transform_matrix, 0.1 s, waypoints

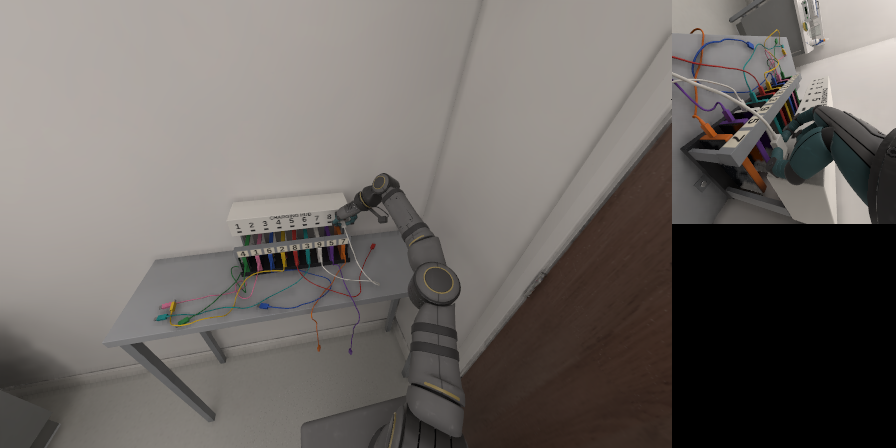R 650 -16 1034, 43 2 -90, 1 100 3, 5, tips 17 26 91, 17 50 92, 6 38 53. Base. Camera 26 140 1505, 79 -17 -59, -21 -98 0
matrix: -0.901 0.007 0.435 0.650 0.019 1.000 0.023 -0.016 -0.434 0.029 -0.900 1.034; gripper: 0.005; thumb: 0.017 0.026 0.091; index: 0.017 0.050 0.092; middle: 0.006 0.038 0.053
base: 0.000 0.000 0.000

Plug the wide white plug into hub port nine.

matrix: -0.902 -0.011 0.431 0.650 0.001 1.000 0.026 -0.017 -0.431 0.024 -0.902 1.034; gripper: 0.000; thumb: 0.018 0.033 0.088; index: 0.016 0.044 0.089; middle: 0.006 0.038 0.052
